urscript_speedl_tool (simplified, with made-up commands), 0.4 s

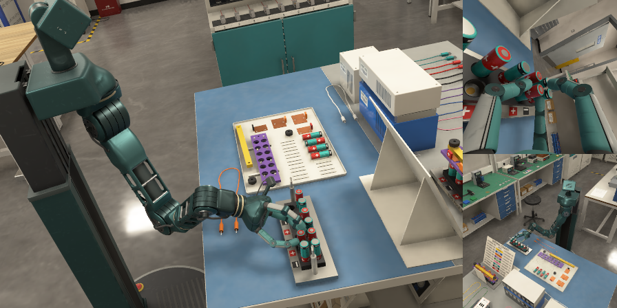R 28 794 765, 83 26 -49, -33 -49 -81, 31, tips 0 -24 152, 20 12 152, -21 12 152. Base. Camera 880, -10 57 82, 98 18 0

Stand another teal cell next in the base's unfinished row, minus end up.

speedl(in_tool([0.074, 0.087, -0.079, -0.04, -0.10, 0.09]), a=5)
rq_move(211)
set_thumb([0.000, 0.008, -0.002])
set_index([-0.011, -0.006, -0.003])
set_middle([0.011, -0.005, -0.002])
set_base([0.000, 0.000, 0.000])
